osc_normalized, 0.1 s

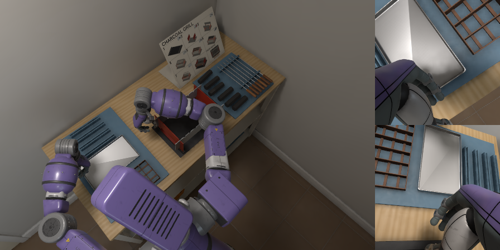R 510 -237 177, -25 -41 -88, 44 76 -48, 30, tips 15 24 124, 24 69 126, 6 69 126, -10 40 66. L 584 158 117, 3 71 -71, 3 70 71, 30, tips 15 -24 124, 23 -69 126, 6 -70 125, -10 -40 66. Base. Camera 21 18 1222, 32 -33 -89, -70 -71 1

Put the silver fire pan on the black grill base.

[0.050, 0.075, -0.003, -0.047, 0.025, 0.101, 0.37, 0.000, 0.000, 0.000, 0.000, 0.000, 0.000, 0.000, 0.000, 0.000, 0.000, 0.000, 0.000, 0.000, 0.000, 0.000, 0.000, 0.000, 0.000, 0.37, 0.000, 0.000, 0.000, 0.000, 0.000, 0.000, 0.000, 0.000, 0.000, 0.000, 0.000, 0.000, 0.000, 0.000, 0.000]
